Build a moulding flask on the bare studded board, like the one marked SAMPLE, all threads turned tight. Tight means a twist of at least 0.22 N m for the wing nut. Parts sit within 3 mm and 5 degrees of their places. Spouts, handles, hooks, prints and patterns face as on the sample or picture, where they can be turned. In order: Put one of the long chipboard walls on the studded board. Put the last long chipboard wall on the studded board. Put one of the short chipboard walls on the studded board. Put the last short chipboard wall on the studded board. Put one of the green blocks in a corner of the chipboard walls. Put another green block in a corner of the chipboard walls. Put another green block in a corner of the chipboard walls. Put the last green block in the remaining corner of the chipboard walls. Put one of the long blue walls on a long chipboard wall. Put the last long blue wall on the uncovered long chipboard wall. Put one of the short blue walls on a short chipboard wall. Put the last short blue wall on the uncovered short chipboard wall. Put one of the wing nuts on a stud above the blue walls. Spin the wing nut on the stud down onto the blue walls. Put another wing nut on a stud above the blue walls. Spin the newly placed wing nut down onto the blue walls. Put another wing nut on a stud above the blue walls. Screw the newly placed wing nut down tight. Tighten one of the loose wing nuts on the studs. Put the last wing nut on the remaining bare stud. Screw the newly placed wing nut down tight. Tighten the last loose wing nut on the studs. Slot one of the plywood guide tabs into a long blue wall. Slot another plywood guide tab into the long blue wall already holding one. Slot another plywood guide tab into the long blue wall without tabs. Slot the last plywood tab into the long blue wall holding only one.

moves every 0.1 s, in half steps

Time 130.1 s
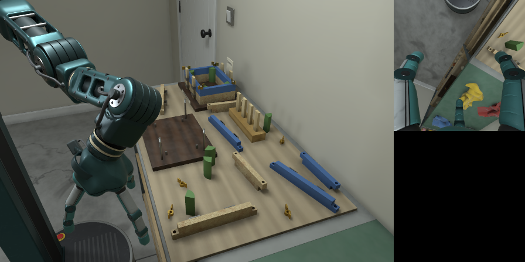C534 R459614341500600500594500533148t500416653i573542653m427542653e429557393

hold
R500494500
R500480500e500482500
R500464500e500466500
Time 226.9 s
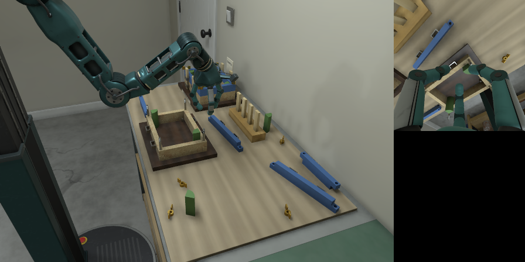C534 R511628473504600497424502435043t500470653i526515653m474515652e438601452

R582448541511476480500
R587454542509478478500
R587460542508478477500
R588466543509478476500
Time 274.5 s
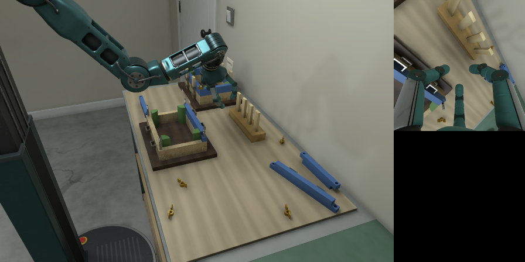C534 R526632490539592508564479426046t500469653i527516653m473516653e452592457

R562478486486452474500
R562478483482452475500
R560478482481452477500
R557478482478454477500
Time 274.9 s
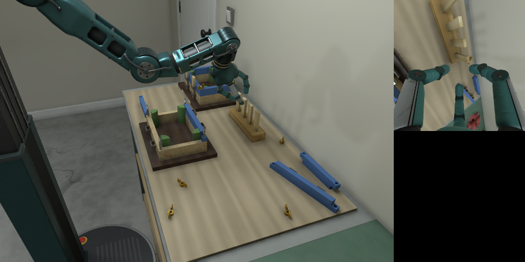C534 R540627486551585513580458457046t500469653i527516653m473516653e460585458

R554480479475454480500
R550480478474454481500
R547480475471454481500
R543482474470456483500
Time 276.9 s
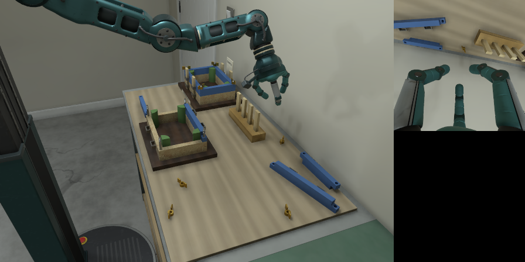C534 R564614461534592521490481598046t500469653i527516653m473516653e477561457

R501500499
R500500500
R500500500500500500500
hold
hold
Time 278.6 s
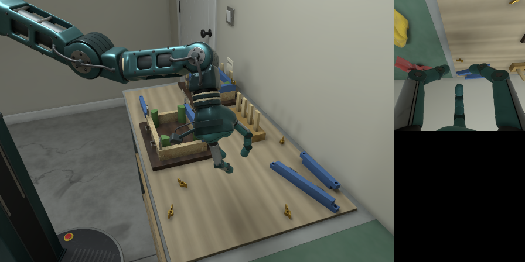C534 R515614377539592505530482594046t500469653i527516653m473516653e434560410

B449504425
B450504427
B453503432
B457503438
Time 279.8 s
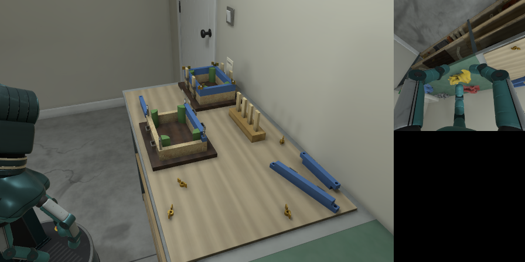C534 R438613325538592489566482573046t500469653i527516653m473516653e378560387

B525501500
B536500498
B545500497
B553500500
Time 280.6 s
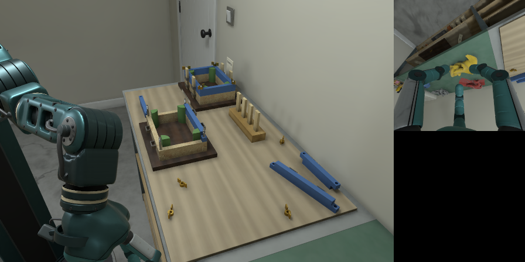C534 R478614307538592490564482575046t500469653i527516653m473516653e416560368

B562500505
B557500505
B550500505
B542500504
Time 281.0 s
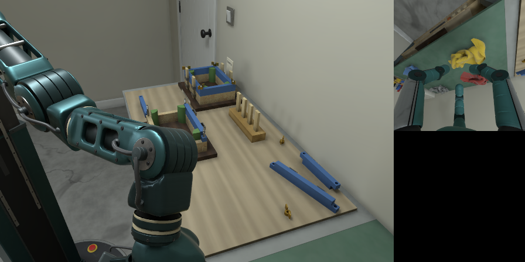C534 R502615296537592490563482576046t500469653i527516653m473516653e439560356

B533500503
B522500502
B511500502
hold
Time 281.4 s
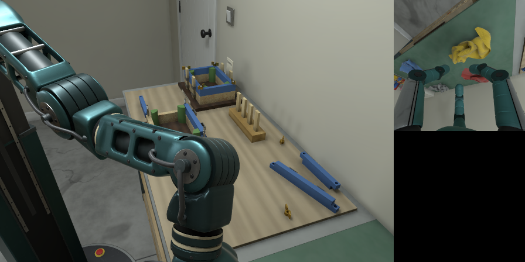C534 R512615292537592490562483576046t500469653i527516653m473516653e449560352

hold
hold
hold
hold
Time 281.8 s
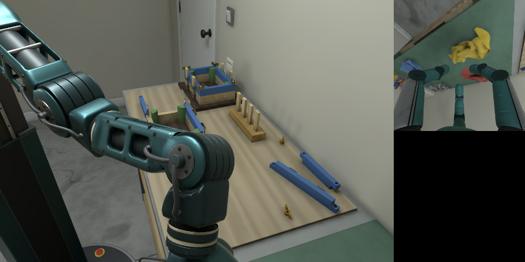C534 R511614293538592490562482576046t500469653i527516653m473516653e448560352

hold
hold
hold
hold
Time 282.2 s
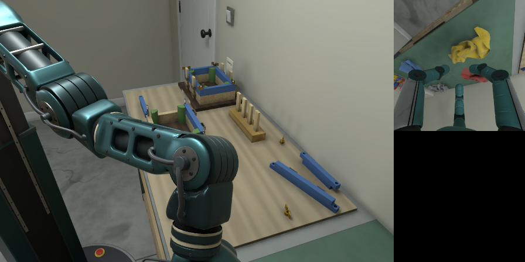C534 R512614293538592490562482576046t500469653i527516653m473516653e449560352

B506500501
B519500504
B535500507
B547500508
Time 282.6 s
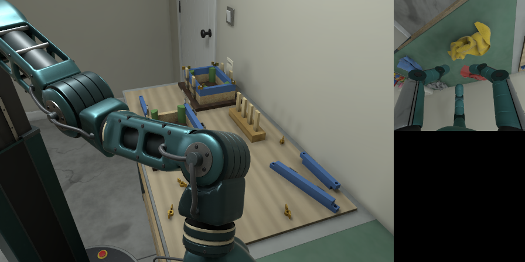C534 R519612292539592491561482577046t500469653i527516653m473516653e456560349

B551500510
B548500510
B538500508
B523500505
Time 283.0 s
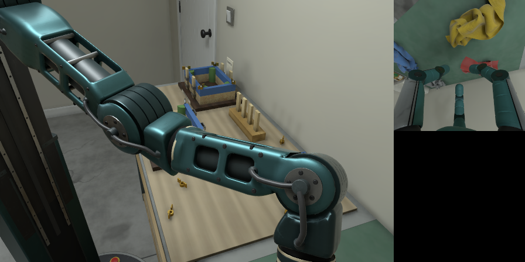C534 R544615285537592492559483579046t500469653i527516653m473516653e476560342

B508500504
B500500509
B498500520
R501500501 B499500532
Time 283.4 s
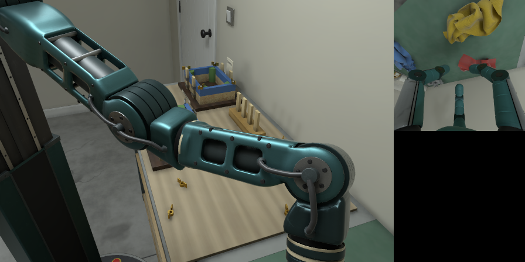C534 R546613289539592493556482581046t500469653i527516653m473516653e479560344

R510506501 B500500543
B500500552
R504500504 B500500560
B500500566
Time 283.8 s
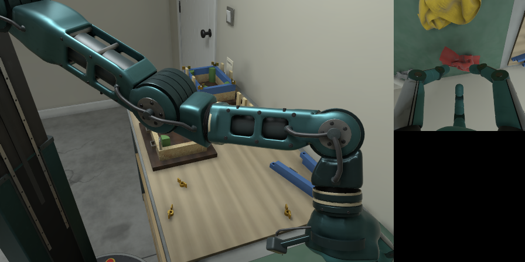C534 R560615309539592498546482587046t500469653i527516653m473516653e486560357

B500500571
B500500575
B500500577
R503502500 B500500577
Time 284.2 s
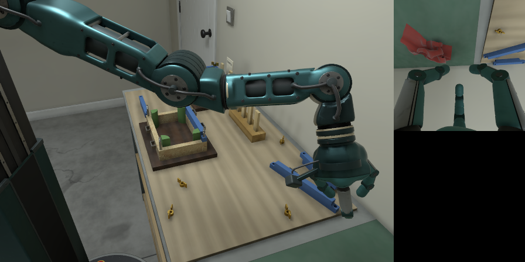C534 R575614353538592508523482596046t500469653i527516653m473516653e493560379

R501502501 B500500575
B500500572
B500500567
B500500559
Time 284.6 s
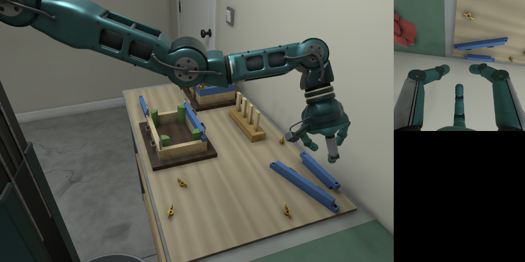C534 R580614394535592516501483598046t500469653i527516653m473516653e494560401

B500500551
R501500496 B500500542
B500500532
R500500497 B500500521
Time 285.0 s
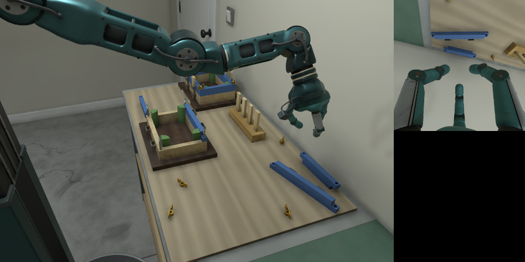C534 R579614419533592521488483598046t500469653i527516653m473516653e492560414

R500500497 B500500509
R500500494
hold
hold
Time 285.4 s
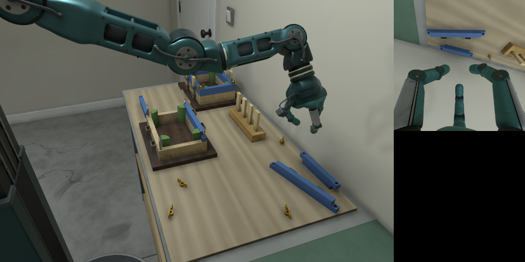C534 R578614421533592521486482597046t500469653i527516653m473516653e492560415

hold
hold
hold
R500504500
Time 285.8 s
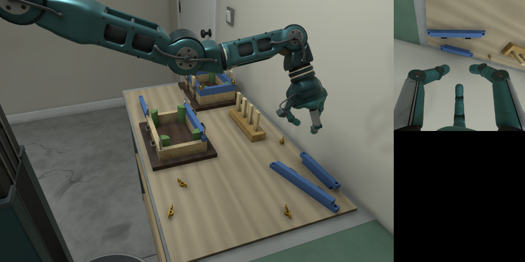C534 R579614421533592521486482597046t500469653i527516653m473516653e492560415

R500514500e500514500
R501524499e500528500
R500534500e500538500
R500542500e500540500
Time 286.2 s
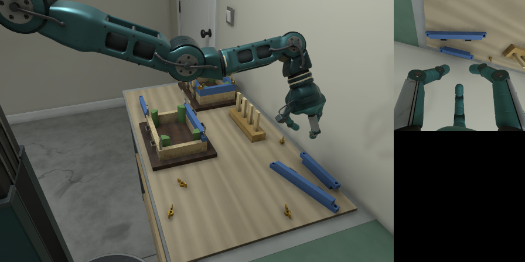C534 R579619420533592521486482597046t500469653i527516653m473516653e492565415

R500552500e500540500
R500550500e500540500
R500542500e500540500
R500540500e500540500
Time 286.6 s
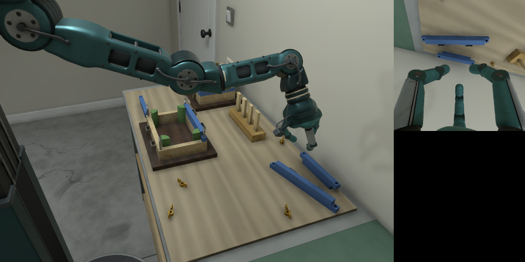C534 R579630421533592521486482597046t500469653i527516653m473516653e492574415

R500536500e500540500
R500538500e500542500
R500542500e500542500
R500542500e500542500
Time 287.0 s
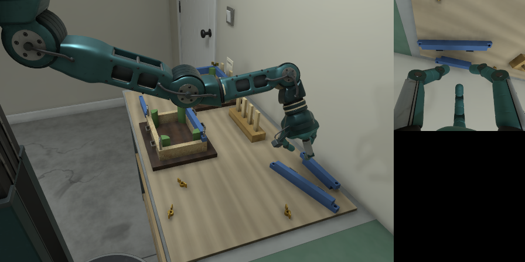C534 R579638421533592521486482597046t500469653i527516653m473516653e492583415

R500540500e500542500
R500540500e500542500
R500544500e500542500
R500544500e500544500
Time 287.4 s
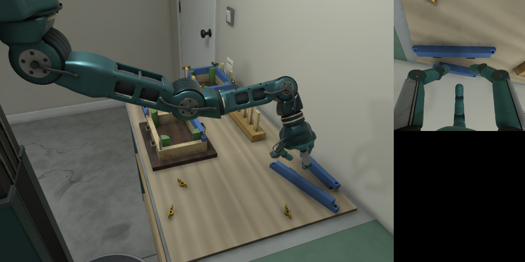C534 R579648421533592521486482597046t500469653i527516653m473516653e492593415

R500542500e500544500
R500540500e500544500
R499542501e500544500
R499540501e500542500
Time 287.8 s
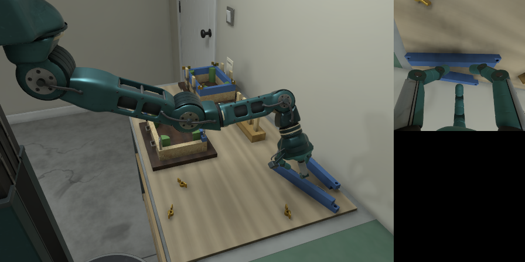C534 R579658421533592521486482597046t500469653i527516653m473516653e492602415

R500532500e500540500
R500522500e500532500
hold
hold
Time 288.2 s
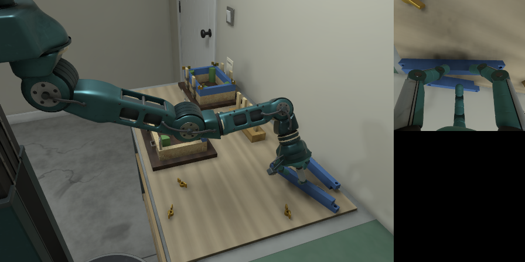C534 R579663421533592521486482597046t500469653i527516653m473516653e492609415

hold
R499502499
hold
R500502500
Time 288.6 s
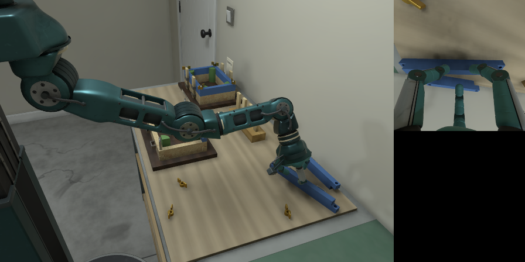C534 R578663421533592521486482597046t500469653i527516653m473516653e492609415

R499502504
R498500509501502501500
R496504507
R497512503
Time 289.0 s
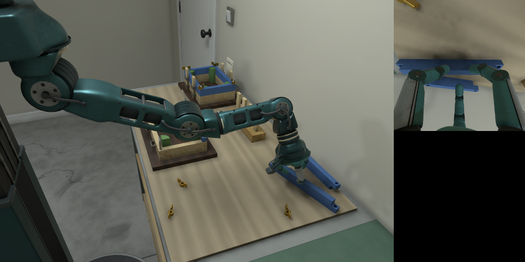C534 R578663422532592522487482597046t500469653i527516653m473516653e492609415

R499520501
R500524500
R500526500
R500526500
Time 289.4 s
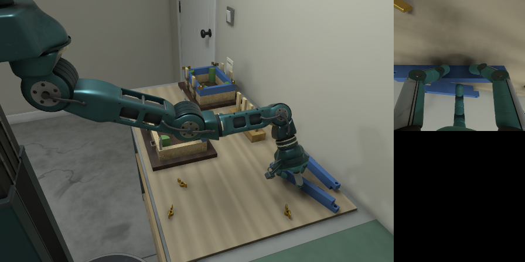C534 R578669422532592522487482597046t500469653i527516653m473516653e492609415

R500522500
R501514499
R501506499
hold
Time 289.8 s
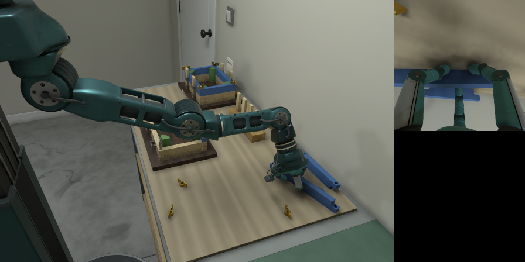C534 R578671422532592522487482597046t500469653i528516653m473516653e492608415

R500504500
Rt500503500i498499500m502499500
Rt500508500i493496500m507496500
Rt500513500i489494500m511494500
Rt500512500i489494500m511494500
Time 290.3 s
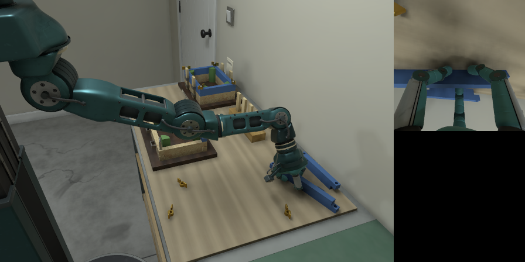C534 R578671422532592522487481597033t500477653i522513653m478513653e492608415

Rt500506500m501500500
Rt500504500i495497500m499501499
Rt500509496i490494495m514492494
Rt500518490i479488486m528484485
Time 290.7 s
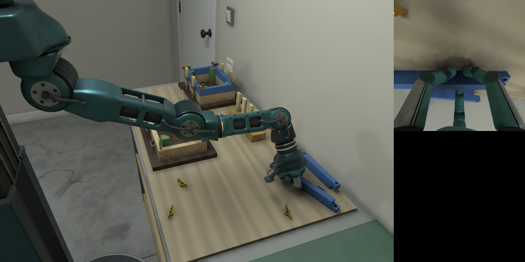C534 R578672422532592522487482597021t500484653i514508652m479512653e492608415

Rt500523486i474485480m534480478
Rt500517489i478487483m532482479
Rt500512493i482490487m532481480
Rt500510494i484491488m532482480
Ri484491489
Rt500509494i485491489m531482481
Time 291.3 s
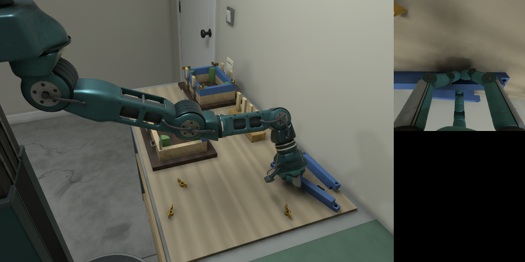C534 R578672422532592522487482597010t500493648i508505648m479512654e492608415

R500496500t500509495
R500486500m530482482e499490501
R500474500i485492490e500474500
R500462500t500508495i486492490m530483482e500464500
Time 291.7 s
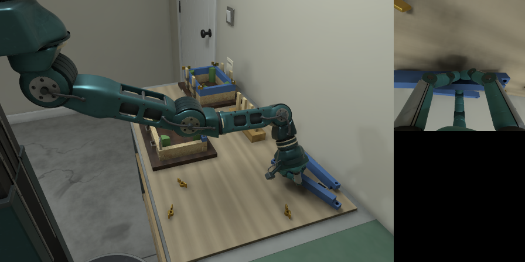C534 R578669422532592522487482597010t500493648i508505648m479512654e492605415

R499454499i487492491m529483483e497464500
R499446499e497464500
R500452500t500507496m528484484e499462501
R500460500i488493492e500462500
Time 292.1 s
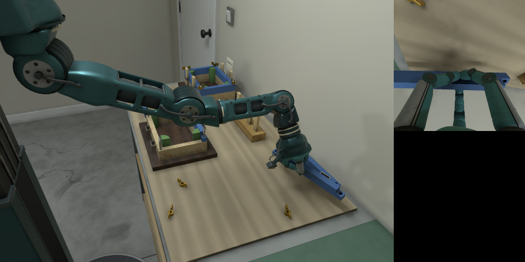C534 R578657422532592522487482597011t500493648i508505648m479512654e492597415

R500464500e500462500
R500462500e499462501
R500462500e499462501
R500460500e499464501
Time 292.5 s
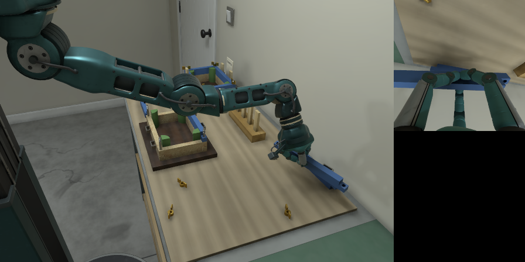C534 R578649422532592522487482597011t500493648i508505648m479512654e492588415

R500464500t500506496m527484485e499464501
R500462500e499464501
R500462500e499464501
R500464500e499464501
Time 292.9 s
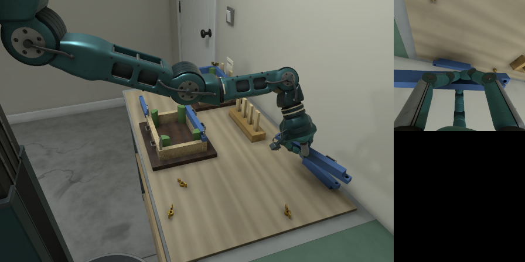C534 R578641422532592522487482597011t500493648i508505648m479512654e492580415

R500466500e499466501
R500466500e499468501
R499468499e497468500
R499464499e497464500
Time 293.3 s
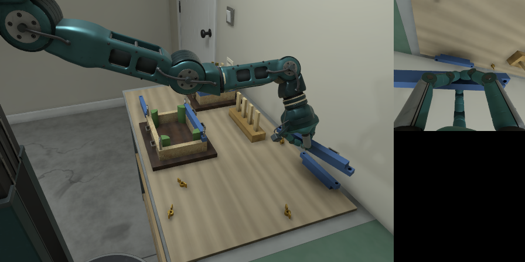C534 R578633422532592522487482597011t500493648i508505648m479512654e492573415

R500460500e499460501
R500460500e499462501
R500462500e499464501
R500468500e499464501
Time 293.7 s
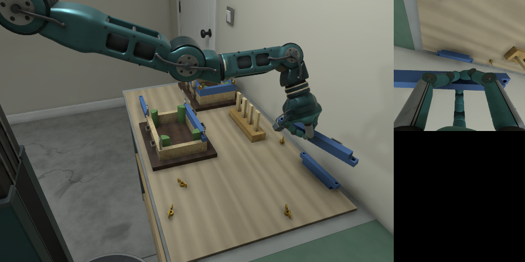C534 R578625422532592522487482597011t500493648i508505648m479512654e492564415

R500478500e500462500
R500488500e500476500
Re497492500
hold
hold
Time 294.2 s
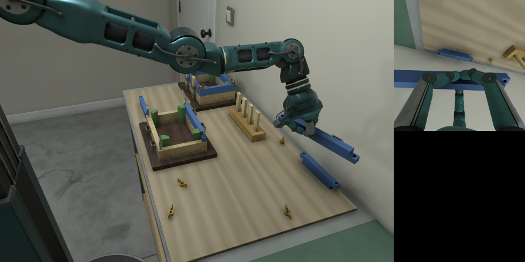C534 R578623422532592522487482597011t500493648i508505648m479512654e492559415

R502480513505506494500
R505464527512514490500
R510462542519524485500
R513464553526532481500t500507496m528484484
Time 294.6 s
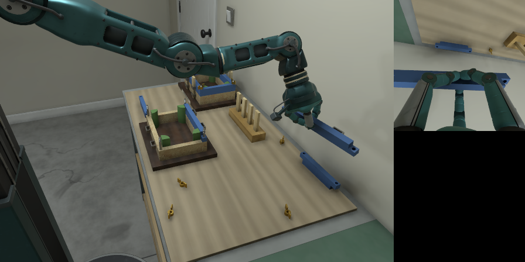C534 R580617427541587525496474596011t500493648i508505648m479512654e490563417

R511470559530536479500
R509472558533538482500
R505474554535540483500
R502476548535540483500
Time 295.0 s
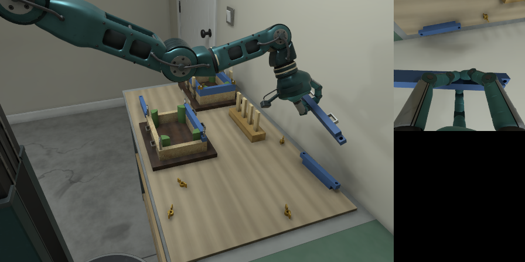C534 R583610440562573530517451585011t500493648i508505648m479512654e487568421

R495480544535540483500
R493478540535540486500
R487482537535540489500
R484484532536540490500
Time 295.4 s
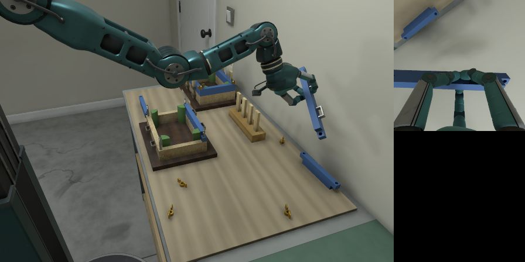C534 R582606448576559526532431565011t500493648i508505648m479512654e482574424

R479488529537542493500
R476490526535542494500
R470494524535540497500
R465496520537542499500
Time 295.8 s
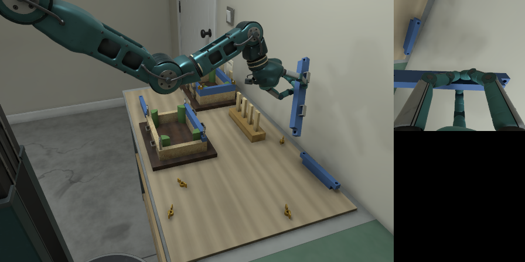C534 R576603455587548513544414527011t500493648i508505648m479512654e476579427

R458500516537542501500
R454504515535542503500
R450508513536542506500
R447512513537542507500
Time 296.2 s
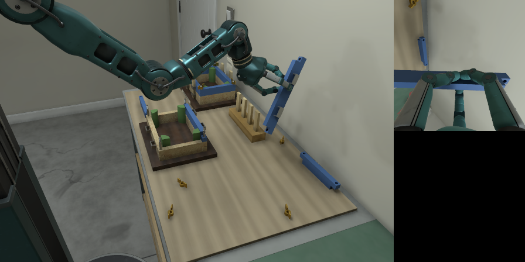C534 R566604458587549498548413487011t500493648i508505648m479512654e469585429

R441516511534542510500
R435518511533540511500
R430520511533540514500
R426524513533542517500
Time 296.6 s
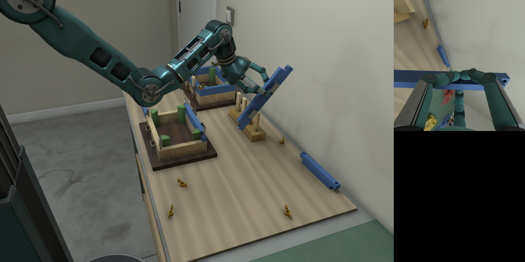C534 R554608460582556487546423455011t500493648i508505648m479512654e462590430

R420526513532542519500
R416526515532540521500
R410528515531540523500
R406528514529540524500
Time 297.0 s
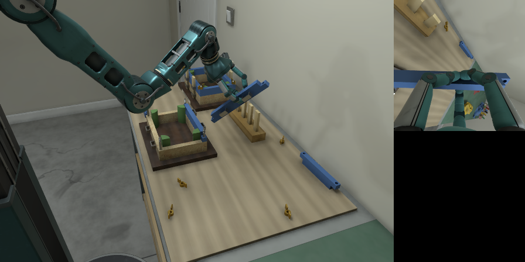C534 R533615464564574479535447422011t500493648i508505648m479512654e455595429

R404526515527536527500
R404526515525536529500
R404524515522534529500
R404522515521532530500
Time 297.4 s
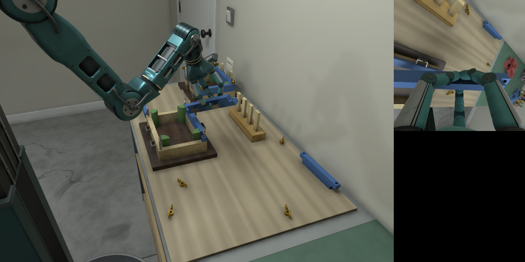C534 R511621467542589480520470407011t500493648i508505648m479512654e447600427

R403522514520532532500
R401520512520532532500
R401518512517530532500
R403518511516528533500
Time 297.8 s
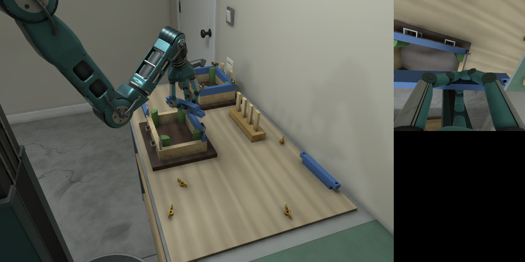C534 R489626471515598487502487401011t500493648i508505648m479512654e439604424

R403520511513526533500
R406524511510526534500
R417532508510522531500
R434540504510518525500
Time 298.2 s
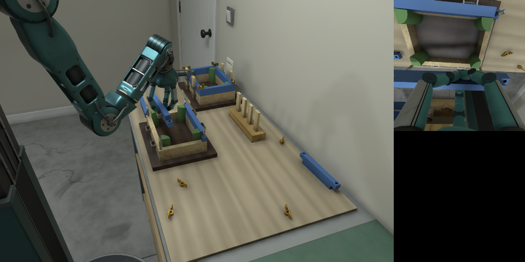C534 R467632474490599496485494401011t500493648i508505648m479512654e431607418

R460540502505510515500
R483536501
R497522500
R503508500500502500500
